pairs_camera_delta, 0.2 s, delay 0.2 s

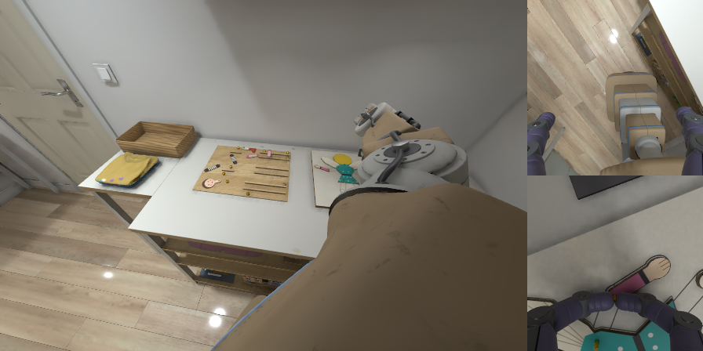R 449 1 799, 12 75 65, -52 60 -61, 0, tips 0 -9 129, 0 7 130. L -374 94 153, 0 71 71, 64 -54 54, 126, tips 0 75 146, 0 -74 147. Base. Head -50 45. Camera 585, 0 -70 -71

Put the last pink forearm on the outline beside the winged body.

R: position x=+0 y=+0 z=+0 grip=+9 thumb thumb_x=+0 thumb_y=-5 thumb_z=+0 index index_x=+0 index_y=+6 index_z=+0 | L: position x=+0 y=+0 z=+0 | base forward=+0 left=+0 turn_left=+0.0 | head pan=+0.2 tilt=+0.0
